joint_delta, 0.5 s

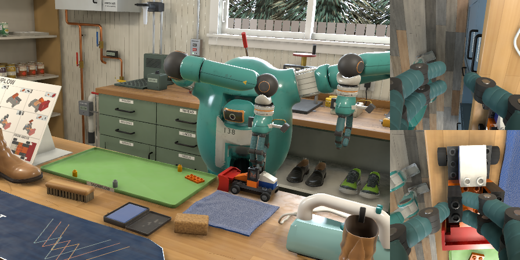R joints 112 25 -84 83 103 -82 99, 433 75 102, 3 -1 -100, 95 -32 3, 10, tips 0 -13 145, 12 14 146, -12 13 147. L joints 106 89 -83 113 -71 89 25, 401 314 172, 0 0 -100, 94 -35 0, 18, tips 0 18 146, 12 -18 147, -12 -16 147. Torso joints 478. Base. Camera 1728 71 541, -95 -15 -26, -17 99 4

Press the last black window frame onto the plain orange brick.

R498499497504492504500490t500519491i500482492m500482492 L500500500500500500500501t500500500i500500500m500500499 B500500500
